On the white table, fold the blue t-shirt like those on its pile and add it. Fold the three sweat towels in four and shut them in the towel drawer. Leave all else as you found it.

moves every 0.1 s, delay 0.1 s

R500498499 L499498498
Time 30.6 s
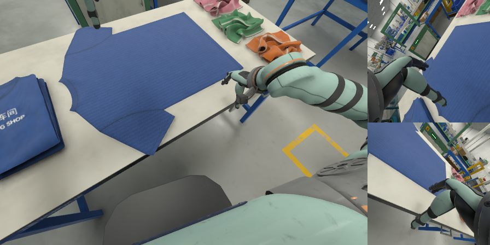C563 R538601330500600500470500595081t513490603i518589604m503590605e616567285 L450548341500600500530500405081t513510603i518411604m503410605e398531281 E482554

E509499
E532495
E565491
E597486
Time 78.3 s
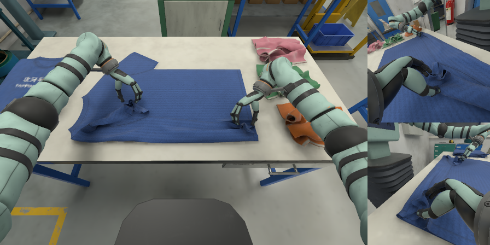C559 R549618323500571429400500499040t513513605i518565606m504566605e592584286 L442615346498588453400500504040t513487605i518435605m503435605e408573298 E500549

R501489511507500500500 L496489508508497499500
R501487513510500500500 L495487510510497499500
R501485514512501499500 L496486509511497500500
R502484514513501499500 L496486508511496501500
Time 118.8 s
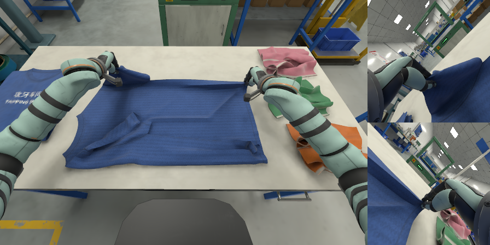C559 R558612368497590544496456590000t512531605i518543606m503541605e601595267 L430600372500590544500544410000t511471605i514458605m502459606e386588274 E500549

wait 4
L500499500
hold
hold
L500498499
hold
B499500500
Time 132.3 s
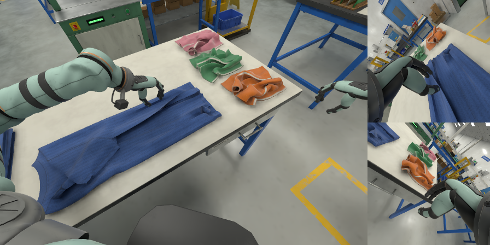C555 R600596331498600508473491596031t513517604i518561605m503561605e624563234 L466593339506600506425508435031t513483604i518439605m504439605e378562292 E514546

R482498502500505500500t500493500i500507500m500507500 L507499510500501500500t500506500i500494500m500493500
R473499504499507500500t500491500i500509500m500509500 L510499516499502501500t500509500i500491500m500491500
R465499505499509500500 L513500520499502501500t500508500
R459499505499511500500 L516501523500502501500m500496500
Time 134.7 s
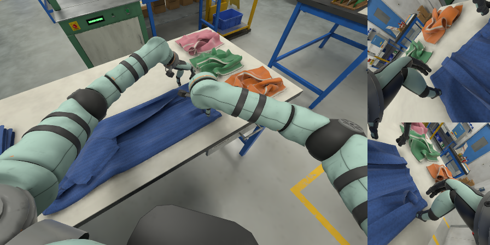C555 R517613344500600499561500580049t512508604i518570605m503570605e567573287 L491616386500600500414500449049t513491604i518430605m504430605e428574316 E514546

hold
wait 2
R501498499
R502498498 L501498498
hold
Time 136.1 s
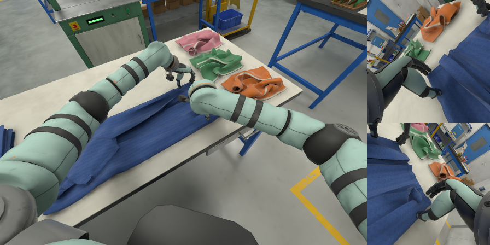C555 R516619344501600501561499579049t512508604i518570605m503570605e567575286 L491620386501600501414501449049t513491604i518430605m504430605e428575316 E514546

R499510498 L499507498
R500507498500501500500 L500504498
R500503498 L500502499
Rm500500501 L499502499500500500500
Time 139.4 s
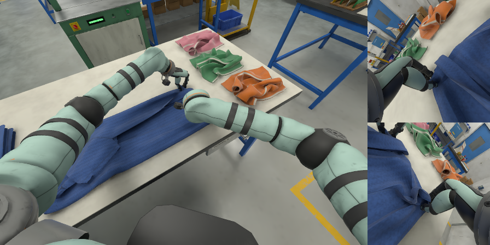C555 R513623341501600502562498578004t512527605i514544606m504544604e564579286 L487622385501600501414502449004t514473605i521458606m504456605e424578315 E514546

Li494511495
Lt501476491
hold
R501502499 Li495512495
R500499498 L499499499500500500500
R499495497501499499500 L497495498500500499500
R497488496502499498500 L495488496501500498500
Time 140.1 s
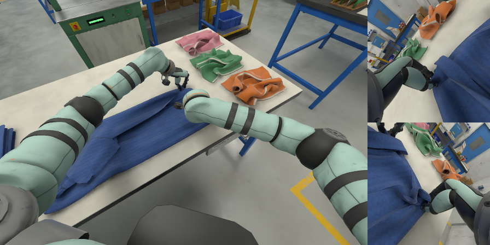C555 R513622341501600502562498578004t512528605i514544606m504545604e564579286 L487622385501600501414502449003t513473605i520458605m503456605e423578315 E514546

R496481494503500498500 L494481495502500498500
R494479493503499498500 L494479495502500497500
R495480493502499498500 L494479495
R496484495 L495483496501500498500
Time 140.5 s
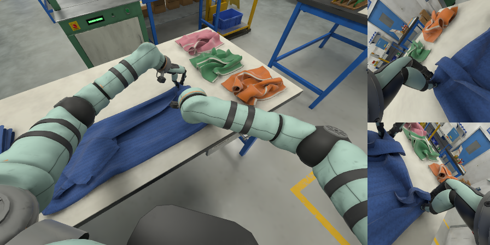C555 R511616338504600506561493579004t512528605i514544606m504545604e564577286 L485616383505600504414506449003t513473605i519458605m503456605e418577313 E514546

R497488497501500499500 L497488497
R499493498 L499494498500500499500
hold
R501498498
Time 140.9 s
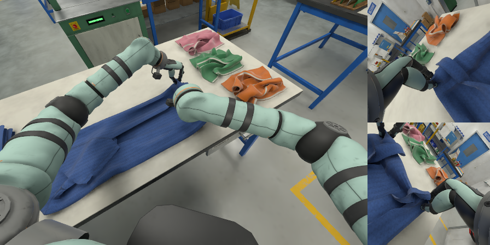C555 R510611338505600507560491579004t512528605i514544606m504545604e563575288 L483611382507600505414508449003t513473605i519458605m503456605e414576313 E514546

hold
hold
R499494497501499500500 L498494498
R497489495502498499500 L496488497501500499500
R494483493502498498500 L493483496502500498500
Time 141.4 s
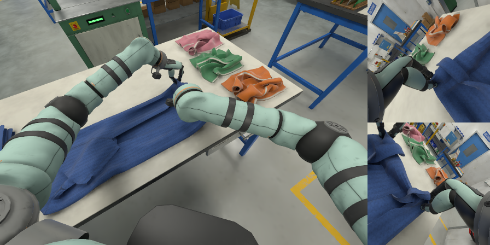C555 R509610337505600508560491579004t512528605i514544606m504545604e563574288 L483610382507600504414508449003t513473605i519458605m503456605e414575312 E514546

R492479491502497498500e497483507 L491479495502500497500
R491476490503497498500e499470510 L489476493501500497500
R489474489503496498500e497460511 L488474493501500497500
R489473489503496498500e494455510 L487474493502501497500
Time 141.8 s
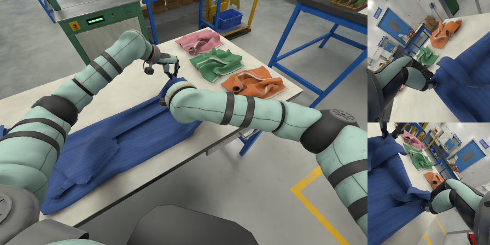C555 R506602334508599512556485581004t512528605i514545606m504545604e562566291 L479601380511599507415513449003t513473605i519458605m503456605e408573311 E514546

R488474489502497498500e492455507 L486474492502501497500
R487474489502497498500e489456504 L486474492502500497500
R487474489502497499500e487457501 L486474492501500497500
R487474489502497499500e486457498 L486476491501500497500
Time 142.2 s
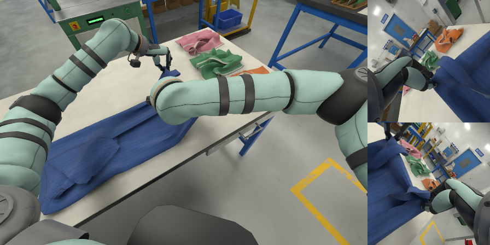C555 R501591330511598517551480584004t512528605i514545606m504545604e558545294 L473590378516598511415519450003t513472605i519458605m503456605e400569308 E514546

R487475489502497499500e484460496 L486476491501500497500
R487478489502497499500e485467495 L486477491501500498500
R488480490502497499500e487473494 L487480492501500498500
R491484493501498499500e488479494 L491484494501500498500
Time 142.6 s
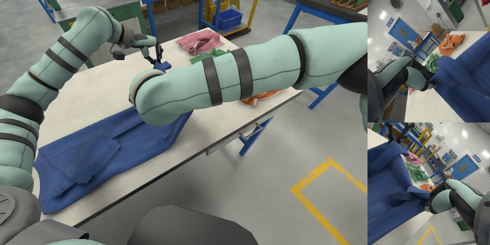C555 R495580326511597521546476585004t512528605i514545606m504545604e551526292 L466580374520597512416523450003t513472605i519458605m503456605e393565305 E514546

R494489494501499499500e490485495 L494488494
R497493496 L497493496i497513494
hold
hold
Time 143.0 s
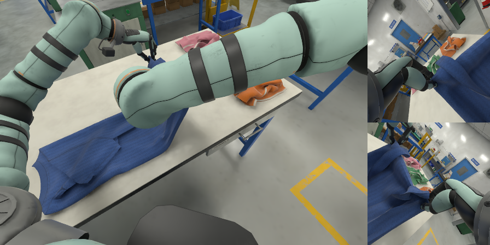C555 R491577325512596524544473586004t513528605i514545606m504545604e547519291 L463576373522597513417525451003t513472605i519458606m503456605e390563304 E514546

hold
Lm501508497
hold
B499501499
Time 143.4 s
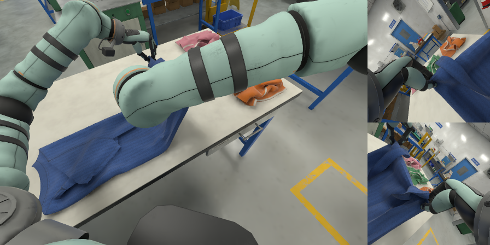C555 R491577325512596523544474586004t513528605i514545606m504545604e547519290 L463576373522597513417525451003t512472605i518457606m504456606e390563303 E514546

B495506499
B487514500
B478522500
L495497496501500499500 B470530500
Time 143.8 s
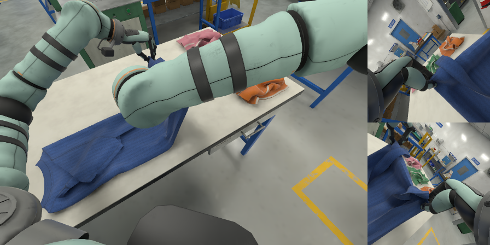C555 R490577324512597523545474586004t513528605i514545606m504545604e545518289 L462576372521597513417524451003t512472605i518457606m504456606e388563302 E514546

B463536500
B459540500
B457543500
B456543499
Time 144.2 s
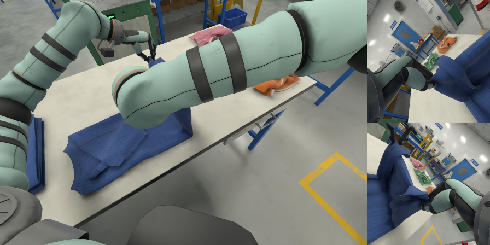C555 R491576325512596524544473586004t513528605i514545606m504545604e549519292 L463576372522597513417526451003t512472605i518457606m504456606e393564305 E514546

B458542499
B462539500
B467533500
B473526500
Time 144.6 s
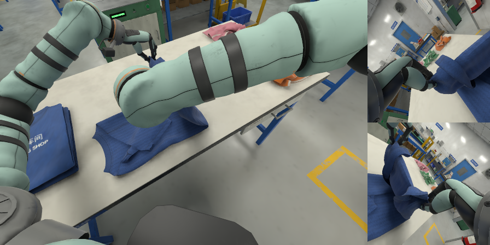C555 R492577325513596523544473586004t513528605i514545606m504545604e550519292 L463576373522597513417526451003t512472605i518457606m504456606e394564306 E514546

B481518500
B491509500
hold
hold
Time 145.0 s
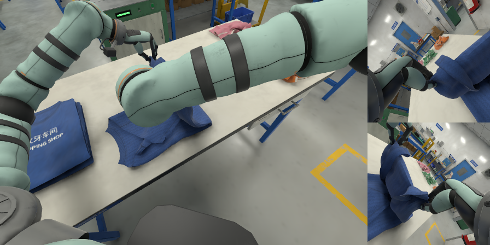C555 R492577325512596524544473586004t513528605i514545606m504545604e549519292 L464576373522597513417526451003t512472605i518457606m504456606e392564305 E514546

hold
hold
hold
hold
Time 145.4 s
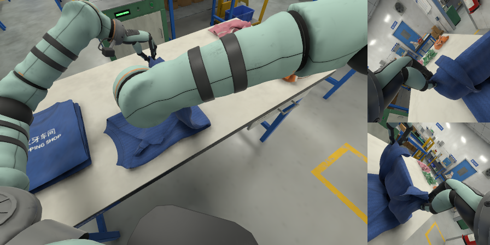C555 R491576325512596523544474586004t513528605i514545606m504545604e547519290 L463576373522597513417526451003t512472605i518457606m504456606e390564303 E514546

hold
hold
hold
hold
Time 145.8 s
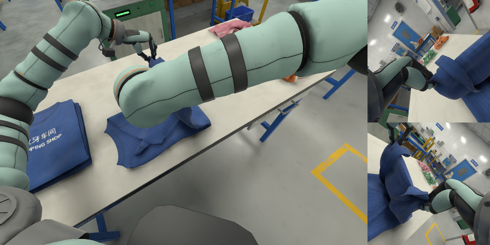C555 R491577325512596523544474586004t513528605i514545606m504545604e547519290 L463576373522597513417526451003t512472605i518457606m504456606e390564303 E514546

hold
hold
R502499499 L502498499 B499501500
R504499500 L504498500 B498502500
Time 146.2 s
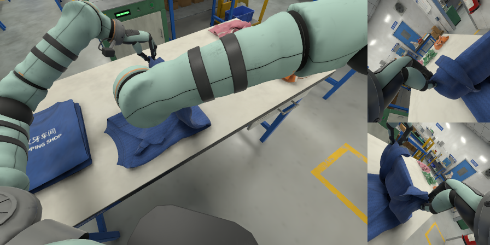C555 R491577325512596523544474586004t513528605i514545606m504545604e547519290 L463576373522597513417526451003t512472605i518457606m504456606e390564304 E514546

R504498500 L504498501 B498502500
R504498501 L504498501 B497503500
R506498502 L505498502 B496504500
R506498502 L506498502 B495505500
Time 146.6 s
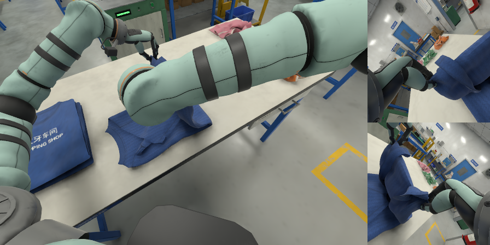C555 R493577326512596523544474586004t513528605i514545606m504545604e548519291 L465576374522597513417525451003t512472605i518457606m504456606e392564304 E514546

R507498502 L507498502 B494506500
R508498502 L508498503 B493506500
R509499503 L509498503 B493507500
R511499504 L510498504 B492508500
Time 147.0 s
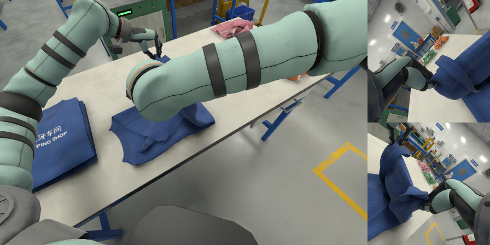C555 R496576328512596523544474586004t513528605i514545606m504545604e552520291 L468576376522597513417526451003t512472605i518457606m504456606e395564307 E514546

R511498505 L511498505 B492508500
R511498504 L511498505 B491509500
R512499505 L512498505 B490509500
R512498505 L512497505 B490510500
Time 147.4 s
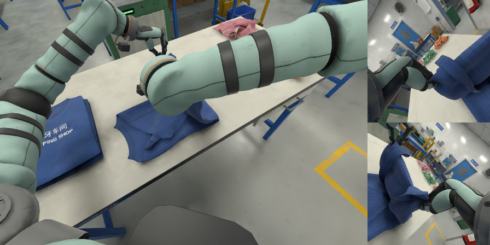C555 R501577330512597523544474586004t513528605i514545606m504545604e557521291 L472576378522597513417525451003t512472605i518457606m504456606e399564309 E514546

R513498505 L513498505 B490510500
R514499506 L513499506 B489510500
R514498507e515512501 L514498507 B489511500
R514498506e515510500 L515497506 B489512500
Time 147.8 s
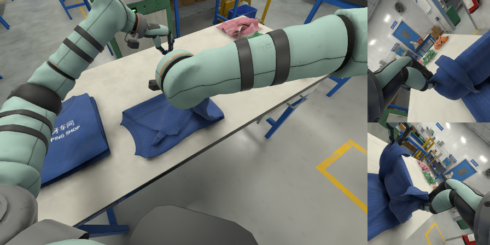C555 R506577334512596523544474586004t513528605i514545606m504545604e562523291 L478576382522597513417525451003t512472605i518457606m504456606e405564313 E514546

R515499507e514507499 L514498507 B489511500
R514498506e514508499 L514498507 B488511499
R515498506 L515498506 B488512499
R515498506 L515497506 B488512500
